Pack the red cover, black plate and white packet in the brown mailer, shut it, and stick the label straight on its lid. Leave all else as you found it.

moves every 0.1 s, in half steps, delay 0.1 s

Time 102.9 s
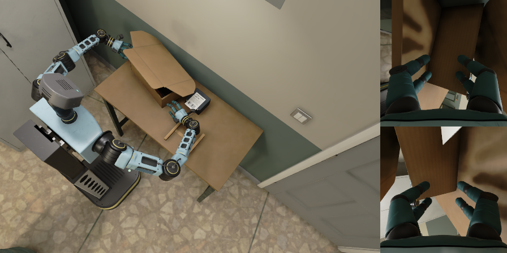C567 R506857422442538572522592469049t519467631i519533631m481533631r481467631e504816316 L438856515589538473536407488049t519533631i519467631m481467631r481533631e351820464

R482494529503498497500 L506498476499496498500
R482494529 L506498476
R486494523 L506496479500498500500
R488496516 L506498482
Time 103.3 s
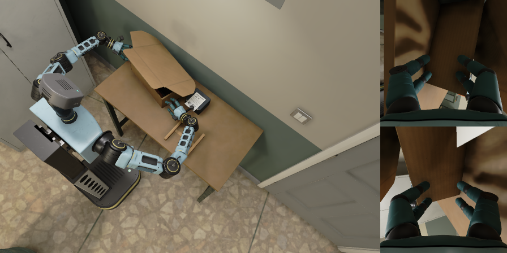C567 R503856427442538572523593470049t519467631i519533631m481533631r481467631e504817319 L439856511589537474536407490049t519533631i519467631m481467631r481533631e347822463

R491498511 L505498485
R491498508 L505498488
Rr500499500
Lr500501501
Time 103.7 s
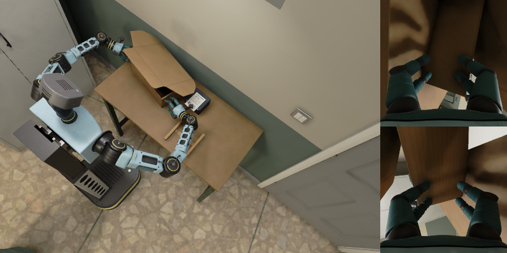C567 R502856429442537572523593471048t519468630i519533631m481533631r481469631e504817320 L440855510589537475536407490049t519533631i519467631m481467631r481532630e345823463

Rt500498501r500497501 Lr500502501
hold
Rt500497501r500496501 Lr500503501
Rt500497501 L502502490r500504501
R491500502r500496501 L500502484r500504502
R489500499499498498500t500496501r500495501 L494502478503500500500r500505502
R488500495499496498500 L491502471
